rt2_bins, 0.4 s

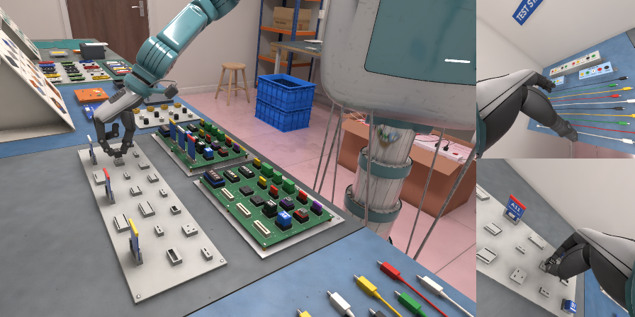R 336 -565 37, 2 -2 -100, 81 -59 3, 2, tips 15 35 124, 16 60 125, 7 44 66. L 491 113 307, 0 0 -100, -100 0 0, 96, tips 15 12 123, 21 -106 124, 4 -106 125. Base. Camera 801 -83 356, -82 -33 -47, -40 91 5

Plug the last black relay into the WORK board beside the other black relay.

0 128 139 131 127 126 128 255 128 128 128 128 128 128 128 128 126 128 128 128 128 128 128 0 128 128 128 128 128 128 128 128 128 128 128 128
